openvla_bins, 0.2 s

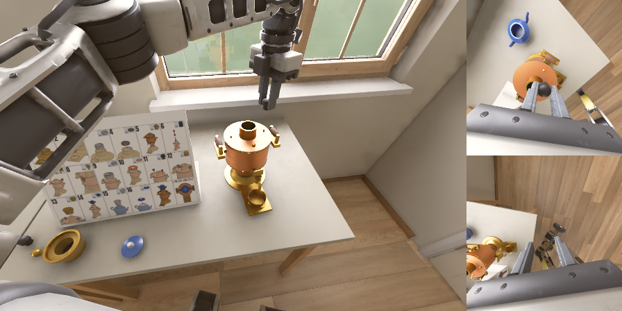R 367 15 208, 0 69 72, 53 61 -59, 42. L 88 -140 450, 0 70 72, 58 59 -57, 24. Base. Head 11 46. Camera 524, 0 -69 -72

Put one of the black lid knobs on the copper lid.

128 128 128 128 128 128 97 130 140 147 127 123 123 1 128 128 128 128 128
